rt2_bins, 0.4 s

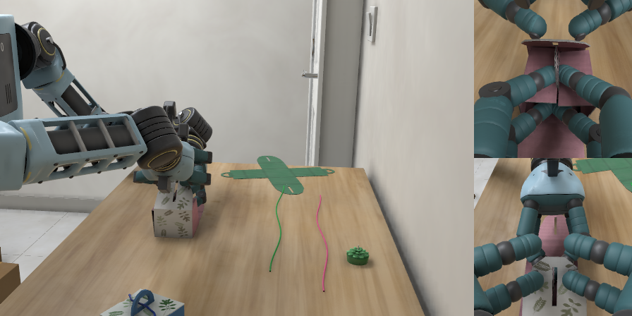R 445 19 950, -5 86 -50, 100 6 0, 16, tips 19 -16 109, 19 16 109, -19 16 109, -19 -16 109. L 447 23 892, 8 -90 -42, -100 -8 0, 0, tips 19 9 131, 19 -2 129, -19 -6 130, -19 4 130. Base. Camera 657 -867 1237, -11 96 -27, 99 12 1

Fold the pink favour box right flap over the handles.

0 127 135 121 128 128 128 218 128 128 128 128 128 128 128 128 128 128 128 128 128 128 128 128 128 128 255 128 128 128 128 128 128 128 128 128 128 128 128 128 128 128
